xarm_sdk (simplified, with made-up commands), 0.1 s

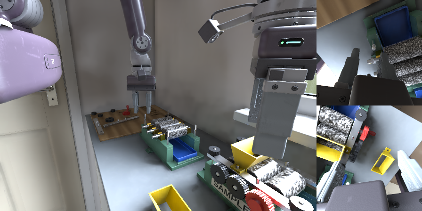R 401 -303 211, 0 0 -100, -81 -58 0, 94. L 382 96 127, -1 0 -100, 84 -54 0, 34. Base. Camera 177 -414 304, 45 85 -28, 88 -47 0
right.set_servo_cartesian([400.9, -303.2, 211.4, -179.8, 0.2, -54.3])
right.set_gripper_position(850)
left.set_servo_cartesian([382.2, 95.6, 127.2, -179.8, 0.3, 57.1])
left.set_gripper_position(307)
base.move(0.0, 0.0, 0.0)

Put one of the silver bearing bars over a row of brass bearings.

right.set_servo_cartesian([401.0, -303.3, 211.2, -179.8, 0.1, -54.2])
left.set_servo_cartesian([365.7, 128.2, 126.4, -179.5, 0.2, 48.2])
base.move(0.1, 0.1, 0.0)
